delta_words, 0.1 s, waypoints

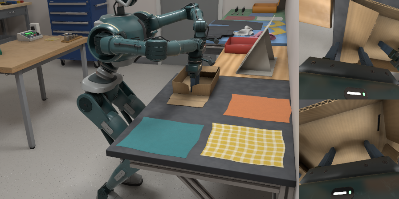R 204 563 1556, 0 100 0, -33 0 -94, 90. L 248 509 1728, 0 100 -1, -35 -1 -94, 59. Base. Camera 1358, -1 37 93, 100 4 0

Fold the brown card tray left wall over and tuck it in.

R down 2 tipaway 0 L down 3 tipaway 1 open 1 B500500500
